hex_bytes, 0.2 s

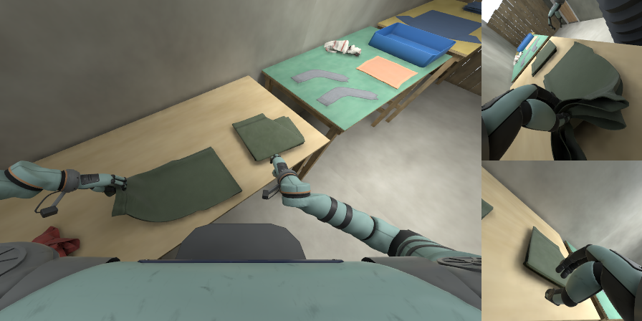R 129 553 308, -3 93 37, -7 -37 93, 30, tips 12 18 105, 18 61 105, 4 60 105. L -432 533 205, -1 100 -1, -84 -2 -54, 1, tips 14 -44 102, 18 -58 105, 4 -57 104. Base. Head 0 56. Camera 656, 0 85 52, 100 0 0

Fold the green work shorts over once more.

800800800800800800A1F8008008008008008008008008008057266CE7C57F8801FFF800800800800800800800800800800800800800800
